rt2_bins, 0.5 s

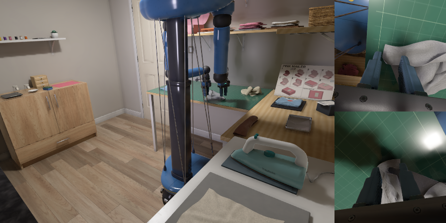R 407 -97 857, 3 -2 -100, -88 47 -4, 32. L 343 44 857, 4 0 -100, 100 0 4, 32. Base. Camera -1204 -838 1380, 70 62 -36, 64 -76 -6

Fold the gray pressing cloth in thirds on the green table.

0 123 132 104 128 128 122 168 127 131 104 128 128 128 169 128 128 128
